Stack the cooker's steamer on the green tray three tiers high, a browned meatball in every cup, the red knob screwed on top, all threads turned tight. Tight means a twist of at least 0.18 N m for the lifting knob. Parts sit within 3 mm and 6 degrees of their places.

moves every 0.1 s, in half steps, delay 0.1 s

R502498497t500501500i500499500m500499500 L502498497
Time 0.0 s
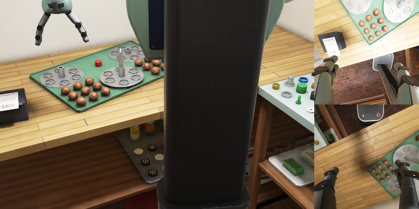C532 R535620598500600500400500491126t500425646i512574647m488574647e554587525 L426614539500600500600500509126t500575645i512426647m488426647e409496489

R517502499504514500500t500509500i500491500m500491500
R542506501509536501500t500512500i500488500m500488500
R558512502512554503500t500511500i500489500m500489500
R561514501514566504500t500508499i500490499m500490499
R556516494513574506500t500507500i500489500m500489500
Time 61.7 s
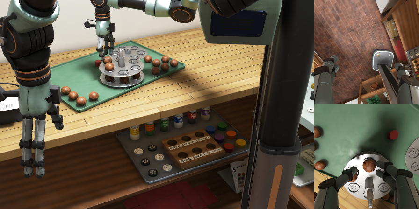C532 R447657606498600500526500596043t500469646i512530647m488529647e524605586 L448614400500600500509500600126t500575645i512426647m488426647e494496374

R454508387502500508500
R471526376503500509500
R488534378503500509500
R508546381502500508500
R519552393500500507500
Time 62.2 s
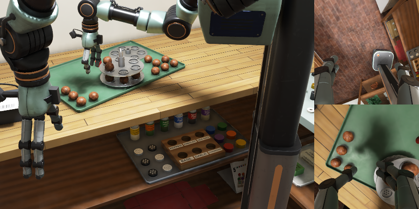C532 R438661580492600503526500596043t500469646i512530646m488529647e522613568 L447615400500600500509500600126t500575645i512426647m488426647e494496374

R521552428501500506500
R513546461
R508528488
R504510498
hold
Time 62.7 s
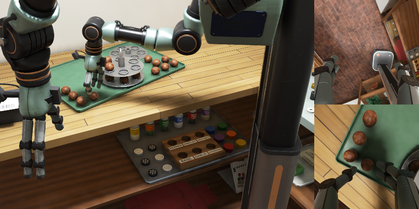C532 R442673563488599504527500596043t500469646i512530646m488529647e528619552 L448614400500600500509500600126t500575645i512426647m488426647e494496374

hold
R503516502
R503536502t500501499m500499499
R502538501i500498500m500499500
R500526500t500505500i500496500m500495500
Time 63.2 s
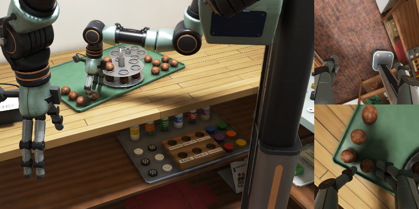C532 R442677563488599503527500596043t500469646i512530646m488529647e528619552 L448614400500600500509500600126t500575645i512426647m488426647e494496374

R502514501t500512500i500488500m500488500
Ri500488500m500488500
Rt500511500i500488500m500489500
Rt500502499i500499499m500499499
R502500501t500506497i500498498m500497498
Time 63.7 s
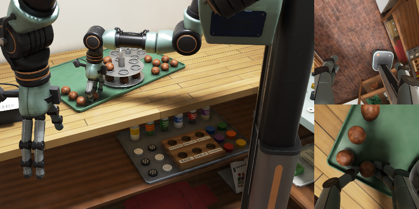C532 R442681563488599504527500596029t500476647i512523648m488522648e528619552 L448614400500600500509500600126t500575645i512426647m488426647e494496374

R503498502t500509496i500495497m500495497
R513478501500492500500
R528458504500480500500t500510497i500492498m500492498
R554444516500454500500
R574438529500428500500
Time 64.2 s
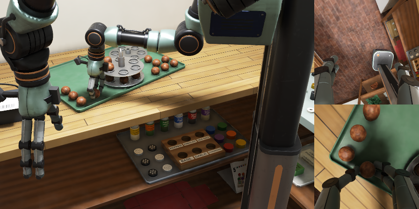C532 R446675564488599502516500599029t500477645i512524646m488522647e534620556 L447615400500600500509500600126t500575645i512426647m488426647e494496374

R582442543498414499500
R576448556498408499500
R564456567498406499500
R551464576498408499500
R538476582498414499500
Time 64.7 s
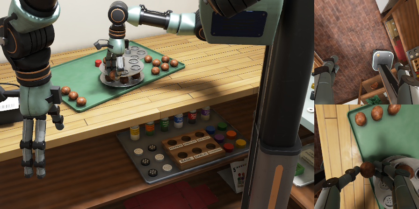C532 R463663575489599494447499585028t500477645i512523646m488522647e548614578 L448614400500600500509500600126t500575645i512426647m488426647e494496374

R527488580500424500500
R516506553500450500500
R508518529500474500500
R502514508
hold
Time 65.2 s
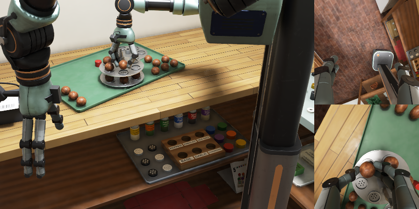C532 R469662591495599489410500543028t500477645i512523646m488522647e552602595 L448614400500600500509500600126t500575645i512426647m488426647e494496374

hold
hold
R504510500
R504520500t500507498i500495499m500495499
R503520499t500502500i500498500m500498500
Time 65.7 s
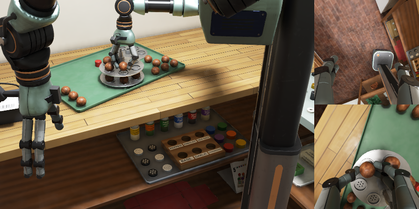C532 R469665591495599489410500543028t500477645i512523646m488522647e552603594 L448614400500600500509500600126t500575645i512426647m488426647e494496374

R500510500t500499500i500501500m500501500
Rt500498500i500502500m500502500
Rt500497500i500504500m500504500
R503500499m500504500
R503492499t500497500i500503500m500503500
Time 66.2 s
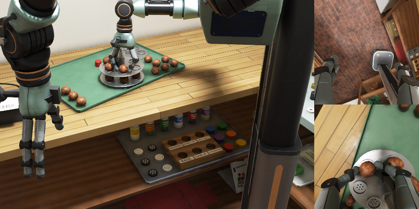C532 R469666591495599489410500543034t500474646i512526647m488524647e552604593 L448614400500600500509500600126t500575645i512426647m488426647e494496374

R507472500500496500500t500495500i500504500m500505500
R517452504500486500500i500502500
R541450510497460501500
R567462517494430501500
R583484530493410500500
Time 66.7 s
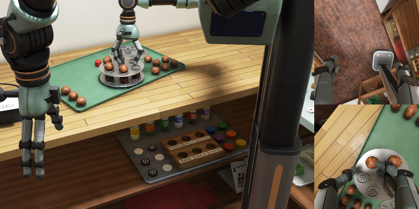C532 R475658593497599487403500524044t500469646i512530647m488530647e555596601 L448614400500600500509500600126t500575645i512426647m488426647e494496374

R587502539494400498500
R583516549494394498500
R575522553492394497500
R567526558493398496500
R564528563496398495500
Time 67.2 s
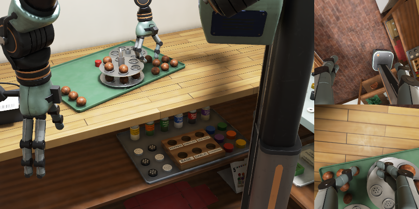C532 R497661606513598486428500430044t500469646i512530647m488530647e562570616 L448614400500600500509500600126t500575645i512426647m488426647e494496374

R558534569498398496500
R555538574499398494500
R545540567499412494500
R527536553500436496500
R514526533501462498500
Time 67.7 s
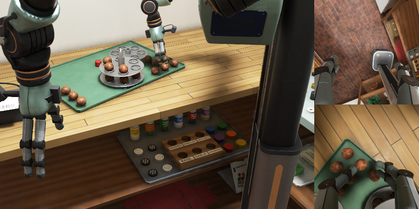C532 R510671624524597499500499400044t500469646i512530647m488530647e565576613 L448614400500600500509500600126t500575645i512426647m488426647e494496374

R506512513501482498500
hold
hold
hold
hold
hold
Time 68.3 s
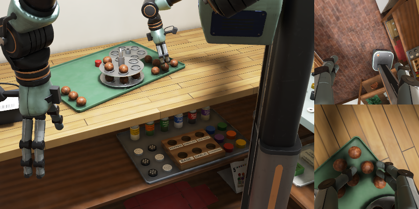C532 R510673626525597502508500400044t500469646i512530647m488530647e565579611 L448614400500600500509500600126t500575645i512426647m488426647e494496374

R501498498
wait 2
R501500498
R501518498
R501534498501500503500t500502500i500499500m500499500
R501536498m500498500
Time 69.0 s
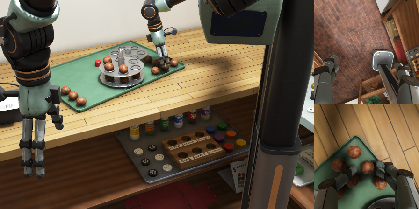C532 R510677626524597502508500400044t500469646i512530647m488530647e565584609 L448614400500600500509500600126t500575645i512426647m488426647e494496374

R503526499t500505500i500495500m500495500
R501514498t500513500i500487500m500487500
R501504498t500513500m500487500
Rt500504499i500498499m500498499
Rt500504497i500498498m500498498
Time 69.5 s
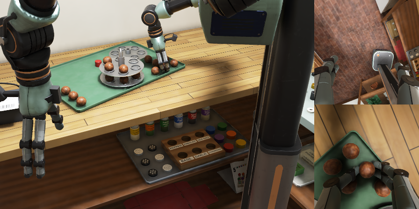C532 R510681626524597502508500400029t500476647i512523648m488522648e564588606 L448614400500600500509500600126t500575645i512426647m488426647e494496374

R503500499t500507496i500495497m500496497
R503496499t500509497i500493498m500494498
R501472498500502500500
R494446494500508500500m500494499
R474430478500528500500
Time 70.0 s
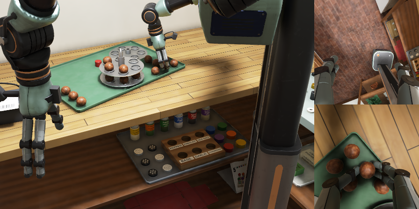C532 R509676625523597502506500400028t500478645i512523646m488523646e565582609 L448614400500600500509500600126t500575645i512426647m488426647e494496374

R452428460500550500500
R428436442500574500500
R416454431498588499500
R407468426497596501500
R414480430500590500500
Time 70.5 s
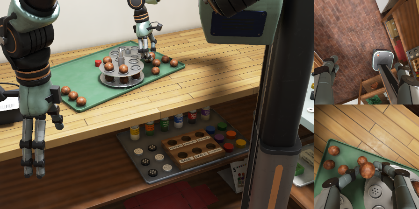C532 R493662612521597488450500413028t500478645i512523646m488522647e558584610 L448614400500600500509500600126t500575645i512426647m488426647e493496374

R438496448500568500500
R461508465500544500500
R485508486500520500500
R497502493499506502500
hold
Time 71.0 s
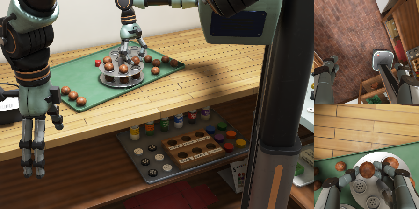C532 R480662602514597480417500443028t500478645i512523646m488522647e550596601 L448614400500600500509500600126t500575645i512426647m488426647e494496374

hold
R503510502
R503520502t500506499i500495499m500495499
R503518499t500502500i500498500m500498500
R501510498t500499500i500501500m500501500
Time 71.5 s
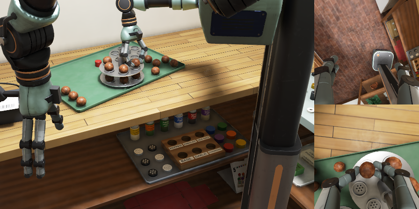C532 R480665602513597480418500443028t500477646i512523646m488522647e550597600 L448614400500600500509500600126t500575645i512426647m488426647e494496374

Rt500498500i500502500m500502500
Rt500497500i500504500m500504500
hold
R503494499t500497500i500503500m500503500
R503480499t500495500i500504500m500504500
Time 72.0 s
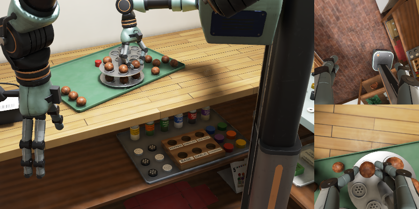C532 R480666602513597480418500443036t500474646i512527647m488526647e550598600 L448614400500600500509500600126t500575645i512426647m488426647e494496374

R502462501500502500500
R499434509500506500500
R494410520502512501500
R485406545503530502500
R477420569507552504500
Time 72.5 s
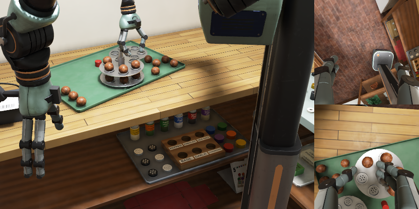C532 R478649607510598481412500452043t500469646i512530647m488530647e551584610 L448614400500600500509500600126t500575645i512426647m488426647e494496374

R474448584509576504500
R480478587512590503500
R490504574514596500500
R502520556516598498500
R514530540515600495500
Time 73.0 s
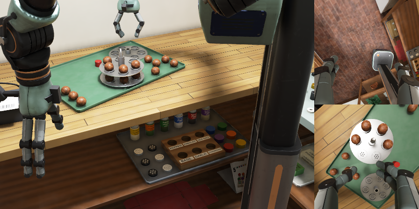C532 R473644626498599488402501521043t500469646i512530647m488530647e551573616 L448614400500600500509500600126t500575645i512426647m488426647e494496374

R524538525513598494500
R535546508513600492500
R545552493509600489500
R555558478508600488500
R566562464504596486500
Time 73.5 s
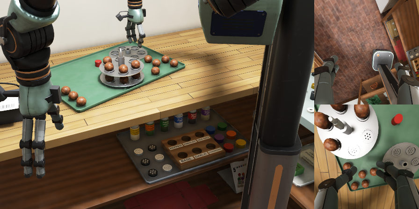C532 R481656630501600500456500590043t500469646i512530647m488530647e555574615 L448614400500600500509500600126t500575645i512426647m488426647e494496374

R573562450503588485500
R573560442500578488500
R561550449500558493500
R542536465499534494500
R519518481499516497500
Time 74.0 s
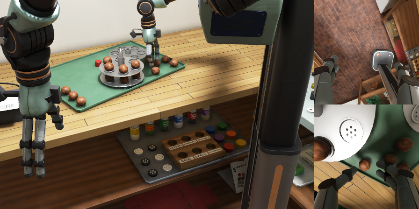C532 R499672617511599497524500597043t500469646i512530647m488530647e564581610 L448614400500600500509500600126t500575645i512426647m488426647e494496374

R507506493
hold
hold
R502518501
R502536501t500502500i500499500m500499500
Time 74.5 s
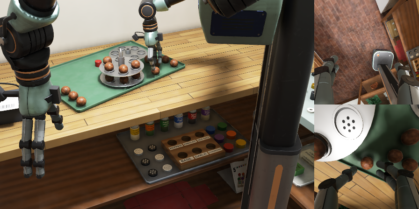C532 R500675616511599497527500596043t500469646i512530647m488530647e565583609 L448614400500600500509500600126t500575645i512426647m488426647e494496374

R501538498i500498500
R501524498t500505500i500495500m500495500
R501514498t500512500i500488500m500487500
Rt500513500i500488500m500487500
R501500498500500500500t500506500i500495500m500495500
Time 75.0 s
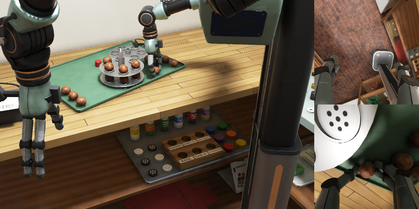C532 R499681616512599497527500596029t500477647i512523647m488523648e564590604 L448614400500600500509500600126t500575645i512426647m488426647e494496374

Rt500503498i500498499m500498498
Rt500506496i500496497m500496497
R503496499t500508496i500494497m500494497
R503480499
R500460500t500509497i500493498m500493498
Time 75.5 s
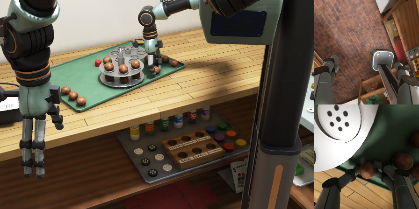C532 R500680616512599497527500596028t500477645i512523646m488522646e564590604 L448614400500600500509500600126t500575645i512426647m488426647e494496374

R493432500
R483414501
R460420500
R438442500
R421466501
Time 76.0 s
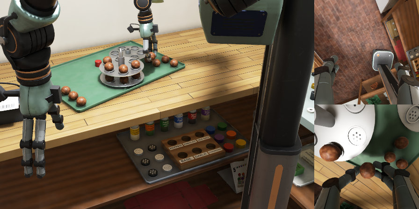C532 R491662616511599497526500596027t500478645i512522646m488522646e560579612 L448614400500600500509500600126t500575645i512426647m488426647e494496374

R416486501
R435504498
R463514498
R487512499
hold
